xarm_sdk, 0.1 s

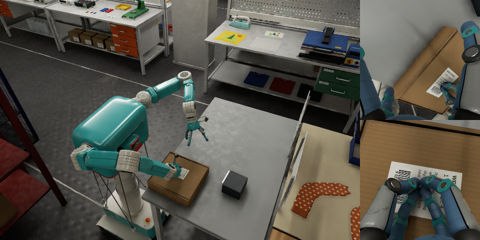R 404 50 879, -10 66 -74, 78 -41 -47, 3, tips 0 -9 123, 9 0 124, 0 8 124, -8 0 124. L 437 250 975, 32 -18 -93, 94 -1 33, 126, tips 0 73 123, 96 0 108, 0 -73 123, -96 0 109. Base. Camera 892 -790 2131, -36 66 -66, 89 46 -3
right.set_servo_cartesian([404.1, 50.2, 879.0, -147.5, -28.4, 45.2])
right.set_gripper_position(23)
right.move_thumb(0.0, -8.8, 123.0)
right.move_index(9.3, 0.0, 123.5)
right.move_middle(0.0, 8.0, 123.6)
right.move_ring(-8.3, 0.0, 123.6)
left.set_servo_cartesian([436.7, 250.0, 975.2, 160.5, 9.6, 85.9])
left.set_gripper_position(850)
left.move_thumb(0.0, 72.9, 123.4)
left.move_index(96.3, 0.0, 108.4)
left.move_middle(0.0, -72.7, 122.8)
left.move_ring(-95.6, 0.0, 109.2)
base.move(0.0, 0.0, 0.0)

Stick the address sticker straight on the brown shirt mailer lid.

right.set_servo_cartesian([398.9, 51.2, 884.6, -147.4, -28.4, 45.1])
right.set_gripper_position(51)
right.move_thumb(0.0, -8.3, 122.8)
right.move_index(9.2, 0.0, 123.6)
right.move_middle(0.0, 12.3, 126.0)
right.move_ring(-11.3, 0.0, 125.7)
left.set_servo_cartesian([436.6, 249.9, 975.5, 160.5, 9.6, 85.9])
left.move_thumb(0.0, 72.8, 123.4)
left.move_index(96.3, 0.0, 108.3)
left.move_middle(0.0, -72.2, 122.7)
left.move_ring(-97.2, 0.0, 107.5)
base.move(-0.2, 0.0, 0.0)
